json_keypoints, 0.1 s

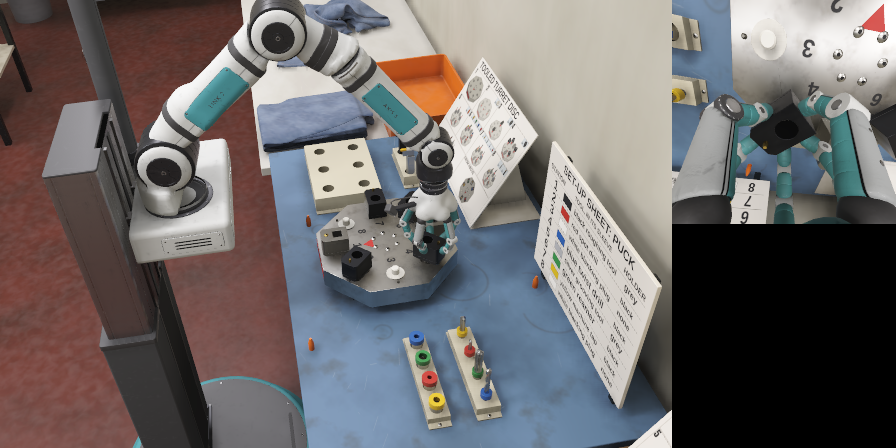R 599 -46 137, 0 0 -100, 70 72 0, 43, tips 0 -33 146, 36 -12 146, 16 22 145, -16 22 145, -36 -12 146. Base. Camera 278 -1207 1192, 7 77 -64, 99 -14 -6
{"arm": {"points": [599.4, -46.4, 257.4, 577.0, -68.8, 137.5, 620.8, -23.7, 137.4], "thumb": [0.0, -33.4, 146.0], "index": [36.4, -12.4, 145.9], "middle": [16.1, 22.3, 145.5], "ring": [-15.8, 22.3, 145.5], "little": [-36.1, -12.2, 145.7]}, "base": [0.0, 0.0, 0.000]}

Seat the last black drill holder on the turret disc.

{"arm": {"points": [599.7, -46.2, 255.4, 582.5, -63.2, 135.5, 615.7, -29.0, 135.4], "thumb": [0.0, -11.3, 135.7], "index": [6.4, -6.4, 131.9], "middle": [16.1, 1.3, 136.5], "ring": [-15.8, 0.2, 136.4], "little": [-6.1, -6.2, 130.7]}}
